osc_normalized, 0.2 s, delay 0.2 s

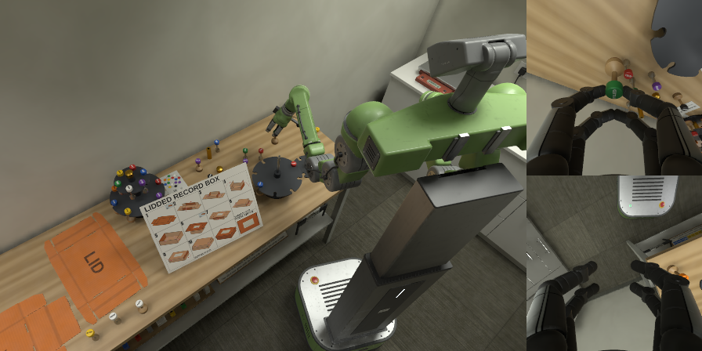R 373 -265 190, 0 0 -100, 0 100 0, 46, tips 18 -31 146, 18 31 147, -18 31 147, -18 -31 147. L 601 291 180, 24 33 -92, -82 58 -1, 16, tips 18 16 145, 18 -17 146, -18 -4 142, -18 5 142. Base. Camera -495 647 1324, 59 -18 -79, -24 -97 4

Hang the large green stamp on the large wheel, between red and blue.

[0.001, 0.002, 0.000, 0.000, 0.000, 0.000, 0.27, 0.000, 0.000, 0.000, 0.000, 0.000, 0.000, 0.000, 0.000, 0.000, 0.000, 0.000, 0.000, -0.123, 0.176, -0.126, -0.010, 0.003, 0.010, 0.97, 0.000, 0.000, 0.000, 0.000, 0.000, 0.000, 0.000, 0.000, 0.000, 0.000, 0.000, 0.000, 0.000, 0.000, 0.000]
